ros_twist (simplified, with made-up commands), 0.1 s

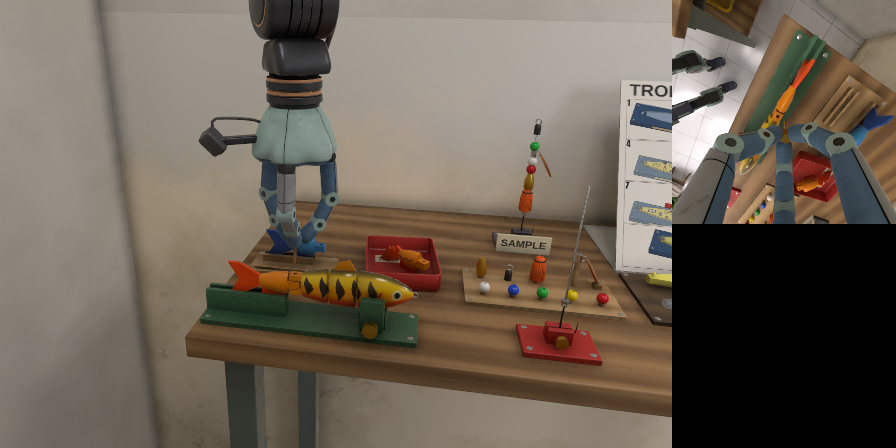R 502 -113 965, 0 -1 -100, 66 -75 0, 6, tips 0 -10 146, 11 6 146, -8 5 147. Base. Camera 31 216 1207, 71 -59 -37, -63 -78 2

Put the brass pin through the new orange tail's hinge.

twist: {linear: {x: 0.000, y: 0.000, z: 0.000}, angular: {x: 0.00, y: 0.00, z: 0.00}}
gripper: {position: 0.000}
thumb: {thumb_x: 0.000, thumb_y: 0.000, thumb_z: 0.000}
index: {index_x: 0.000, index_y: 0.000, index_z: 0.000}
middle: {middle_x: 0.000, middle_y: 0.000, middle_z: 0.000}
cmd_vel: {linear: {x: 0.000, y: 0.000}, angular: {z: 0.00}}
